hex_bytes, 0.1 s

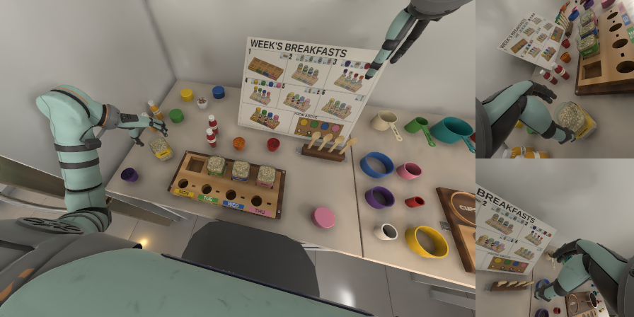R 258 178 295, 0 100 0, 75 0 66, 63, tips 12 1 105, 18 77 106, 3 77 105. L -293 415 311, 1 100 0, -86 1 -51, 66, tips 13 0 104, 17 -79 105, 3 -79 105. Base. Head 13 52. Camera 1324, -3 87 49, 100 3 0

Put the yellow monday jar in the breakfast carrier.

8008008008008008003858008008008008008008008008007FD8048888018057F8275800800800800800800800800800800800800800800
